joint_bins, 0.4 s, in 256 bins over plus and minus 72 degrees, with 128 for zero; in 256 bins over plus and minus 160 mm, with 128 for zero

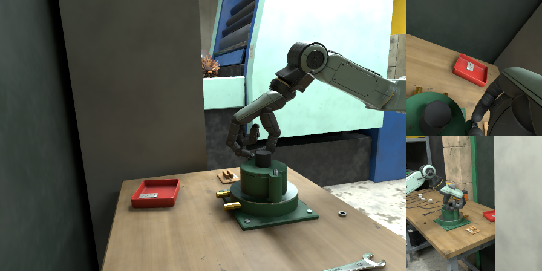R joints -5 18 97 -11 -79 27, 695 34 913, 4 9 -99, 93 -36 1, 1, tips 19 40 128, 24 68 131, 8 53 77, -13 49 70. Torso joints 693. Camera 896 643 1110, -14 -97 -21, -99 15 -5

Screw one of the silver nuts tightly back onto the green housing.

129 129 132 130 124 124 19 128 123 128 127 134 128 128 127 130 128 127 130 128
